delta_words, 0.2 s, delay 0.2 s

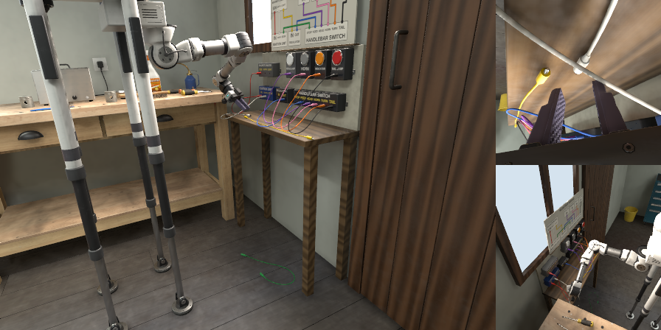R -25 253 1672, 63 69 -35, 49 0 87, 32. Base. Camera 1061, -2 33 94, 100 5 0

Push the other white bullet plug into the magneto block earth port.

R right 1 down 3 away 10 ccw 2 B500500500
